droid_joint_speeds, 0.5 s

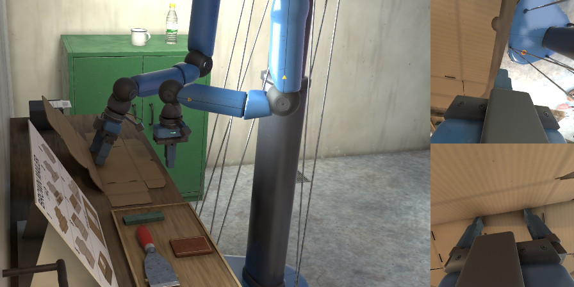R joints -20 -2 92 -11 -70 30, 483 -113 19, 39 -6 -92, -15 -99 0, 93. L joints -36 -11 105 1 -95 -60, 307 48 29, -1 0 -100, -100 10 1, 0. Torso joints 783. Base. Camera 943 1462 708, -45 -81 -37, -88 47 6

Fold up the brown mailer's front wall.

[0.00, 0.00, -0.01, 0.00, 0.00, 0.00, 0.00, 0.02, 0.10, -0.21, 0.00, 0.10, -0.01, 1.00, 0.000, 0.000, 0.000, 0.000]
